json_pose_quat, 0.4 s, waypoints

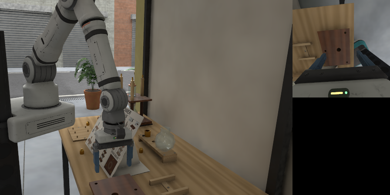R 22 -476 894, 0 0 -100, -88 47 0, 100. Base. Camera -512 -984 1293, 79 57 -22, 59 -81 3
{"arm": {"position": [0.022, -0.476, 0.894], "rotation": [0.000, -0.513, 0.859, 0.002], "gripper": 0.100}, "base": [0.000, 0.000, 0.000]}

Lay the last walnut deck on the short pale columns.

{"arm": {"rotation": [-0.001, -0.514, 0.858, 0.002]}, "base": [0.010, 0.000, 0.000]}
